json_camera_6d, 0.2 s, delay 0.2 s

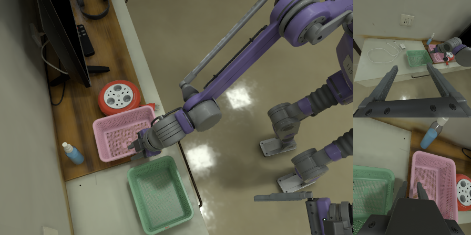R -143 114 965, -52 33 79, -31 -93 19, 26. L 192 225 651, -80 18 56, -14 -98 12, 80. Camera 980, 0 -45 -89
{"right": {"position": [-0.143, 0.114, 0.965], "rotation": [-0.798, 0.141, -0.585, -0.305, -0.933, 0.192], "gripper": 0.026}, "left": {"position": [0.192, 0.225, 0.651], "rotation": [-0.578, -0.022, -0.816, -0.136, -0.983, 0.123], "gripper": 0.080}}

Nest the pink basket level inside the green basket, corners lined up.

{"right": {"position": [-0.143, 0.114, 0.965], "rotation": [-0.798, 0.141, -0.586, -0.306, -0.932, 0.193], "gripper": 0.019}, "left": {"position": [0.192, 0.225, 0.651], "rotation": [-0.578, -0.022, -0.816, -0.136, -0.983, 0.123], "gripper": 0.080}}
